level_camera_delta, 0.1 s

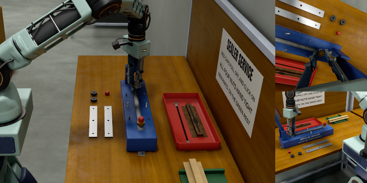R 18 707 1410, 0 100 7, -62 -5 78, 32. Base. Camera 806, 2 47 88, 100 -4 0

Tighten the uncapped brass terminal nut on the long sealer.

R499500500499536502468
